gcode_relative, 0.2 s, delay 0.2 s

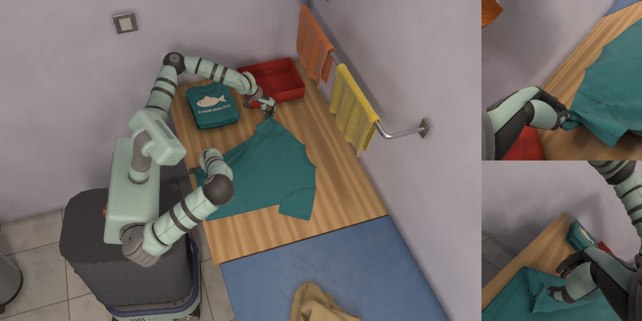R 324 191 858, -1 5 -100, -7 100 5, 26, tips 12 20 104, 18 59 105, 3 59 105. L 594 418 872, 2 -8 -100, -100 0 -2, 0, tips 18 -44 101, 18 -51 107, 4 -35 99. Base. Camera 381 -787 2265, 4 57 -82, 100 -8 0

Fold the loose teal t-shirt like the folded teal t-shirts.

T1 G91 G1 X0.4 Y-0.7 Z-6.0 A-0.5 B-0.3 C0.0 S25.5
